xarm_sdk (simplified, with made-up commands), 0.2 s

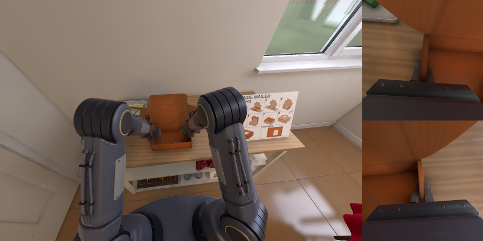R 539 -132 32, 47 -2 -88, -5 -100 0, 9. L 546 103 22, 45 -3 -89, -5 -100 0, 9. Base. Head -8 47. Camera 52 -11 676, 68 -9 -73, -14 -99 0
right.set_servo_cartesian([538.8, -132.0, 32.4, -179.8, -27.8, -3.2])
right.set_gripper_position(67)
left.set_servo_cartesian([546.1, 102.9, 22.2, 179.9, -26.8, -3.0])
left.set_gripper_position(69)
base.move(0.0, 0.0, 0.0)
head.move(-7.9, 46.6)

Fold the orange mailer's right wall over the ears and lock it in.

right.set_servo_cartesian([539.1, -129.4, 29.3, -179.8, -28.1, -3.3])
right.set_gripper_position(0)
left.set_servo_cartesian([545.7, 103.4, 19.6, 180.0, -27.1, -3.2])
left.set_gripper_position(0)
base.move(0.0, 0.1, 0.0)
